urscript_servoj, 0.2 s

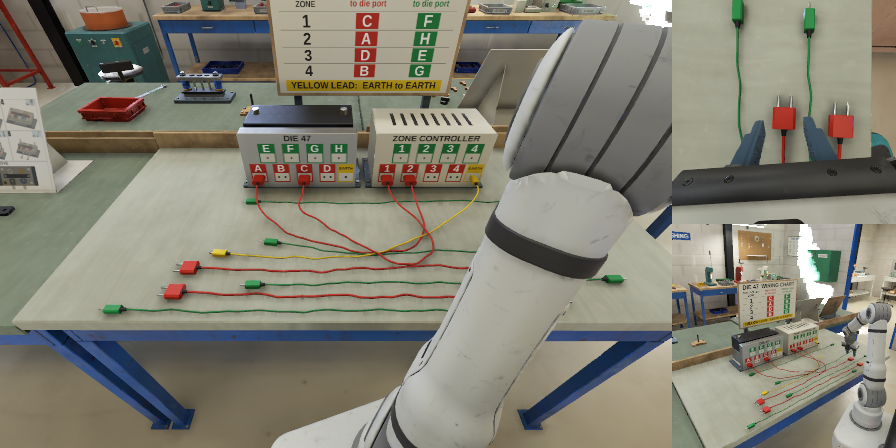R joints 53 11 119 -31 37 71, 292 -430 61, -8 -42 -90, -98 19 0, 45. Torso joints 353. Base. Camera 2 125 550, 70 -22 -68, -30 -95 0
servoj([0.9315, 0.1858, 2.0753, -0.5491, 0.6484, 1.2328])
rq_move(151)
set_torso([0.353])
set_base([0.000, 0.000, 0.0000])

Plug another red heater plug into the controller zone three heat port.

servoj([0.9275, 0.2249, 2.0701, -0.5733, 0.6510, 1.3304])
